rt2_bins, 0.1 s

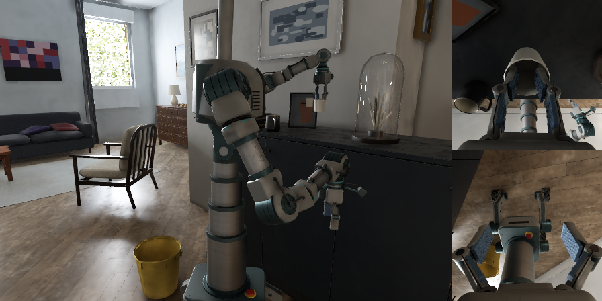R 380 -55 722, 0 0 -100, 0 -100 0, 96. L 429 549 1122, 0 0 -100, 74 -67 0, 29. Base. Camera 142 -1013 1189, -13 97 -22, 99 14 0

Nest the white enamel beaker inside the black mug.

0 128 128 128 128 128 128 0 128 128 128 128 128 128 178 126 126 129
